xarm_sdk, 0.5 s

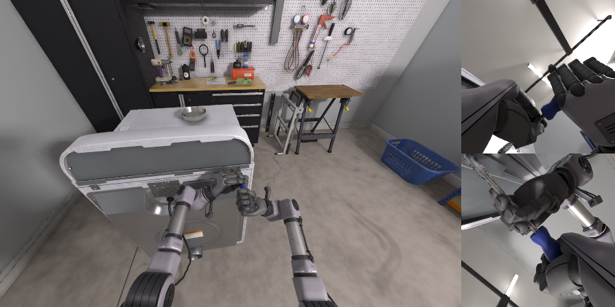R 552 -48 970, -17 15 97, -6 99 -16, 0, tips 19 62 109, 21 39 65, 5 35 64, -11 34 61, -27 38 55. L 638 -56 904, 18 -98 -3, 0 3 -100, 0, tips 14 -47 122, 21 -50 125, 5 -47 124, -11 -48 123, -30 -55 109. Base. Head 0 40. Camera 244 0 1385, 76 0 -64, 0 -100 0
right.set_servo_cartesian([552.3, -48.0, 969.7, -9.3, -8.9, 4.7])
right.set_gripper_position(0)
right.move_thumb(19.5, 62.3, 108.6)
right.move_index(21.4, 39.5, 64.7)
right.move_middle(5.0, 35.4, 64.1)
right.move_ring(-10.9, 34.1, 61.4)
right.move_little(-27.3, 38.4, 55.0)
left.set_servo_cartesian([638.0, -55.6, 903.7, -91.8, 0.2, -169.7])
left.set_gripper_position(0)
left.move_thumb(13.8, -46.5, 121.6)
left.move_index(20.7, -50.3, 124.9)
left.move_middle(5.0, -47.2, 124.2)
left.move_ring(-10.8, -47.9, 122.5)
left.move_little(-29.7, -54.6, 108.9)
base.move(0.0, 0.0, 0.0)
head.move(0.0, 40.0)

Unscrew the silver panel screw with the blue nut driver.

right.set_servo_cartesian([548.5, 0.0, 930.8, -68.3, -11.3, 14.2])
right.move_thumb(25.9, 83.7, 88.1)
right.move_index(21.5, 43.0, 60.4)
right.move_middle(5.0, 45.2, 68.0)
right.move_ring(-10.9, 36.9, 53.3)
right.move_little(-26.3, 33.8, 52.5)
left.set_servo_cartesian([641.4, -48.9, 906.4, -91.8, 0.1, -169.4])
left.set_gripper_position(2)
left.move_thumb(21.0, -81.6, 98.6)
left.move_index(18.5, -27.7, 112.3)
left.move_middle(5.0, -38.0, 117.8)
left.move_ring(-9.8, -41.1, 119.1)
left.move_little(-29.9, -52.0, 108.4)
base.move(-0.1, 0.0, 0.0)
